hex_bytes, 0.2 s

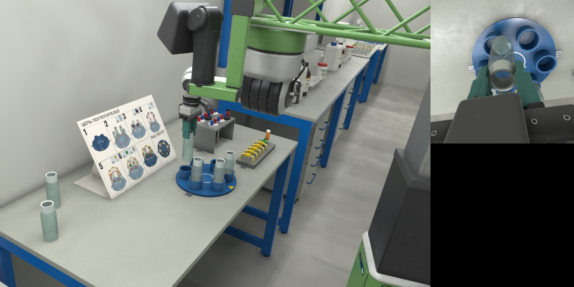R -46 590 1329, 0 100 0, 48 0 88, 34. Base. Camera 1583, 4 42 90, 100 -10 0

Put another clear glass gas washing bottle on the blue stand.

7A09EE862800800800B55800800800
